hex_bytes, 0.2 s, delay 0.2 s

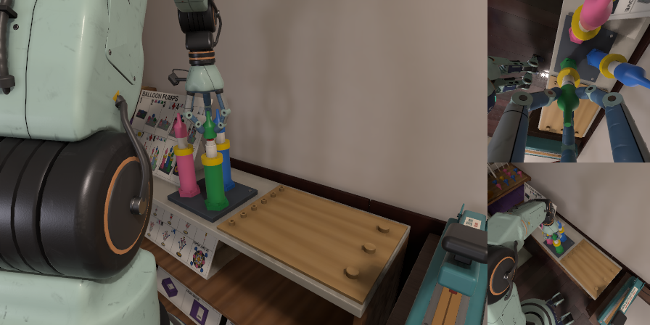R -98 206 714, 0 100 0, 82 0 57, 26, tips 0 -20 145, 18 10 145, -19 11 145. Base. Camera 448, -2 40 92, 100 5 0

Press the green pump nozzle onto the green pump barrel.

8057FE8327FE809801EC5800800800800800800800800800800800800
